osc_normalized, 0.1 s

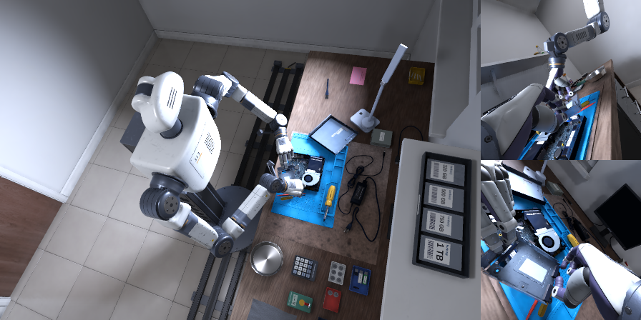R 420 97 814, 0 0 -100, 90 44 0, 8, tips 18 31 106, 18 63 108, 6 44 74, -10 40 66, -22 39 60. L 345 205 832, 30 -62 -73, -32 65 -69, 0, tips 16 -43 123, 24 -53 125, 7 -53 125, -10 -43 56, -22 -42 51. Base. Camera 551 -374 2179, -28 37 -89, 94 30 -18

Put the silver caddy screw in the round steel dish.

[-0.002, 0.002, -0.006, 0.000, 0.000, 0.000, 0.85, 0.000, 0.000, 0.000, 0.000, 0.000, 0.000, 0.000, 0.000, 0.000, 0.000, 0.000, 0.000, 0.000, 0.000, 0.000, 0.000, 0.000, 0.000, 0.000, 0.000, 0.000, 0.99, 0.000, 0.000, 0.000, 0.000, 0.000, 0.000, 0.000, 0.000, 0.000, 0.000, 0.000, 0.000, 0.000, 0.000, 0.000, 0.000, 0.000, 0.000]
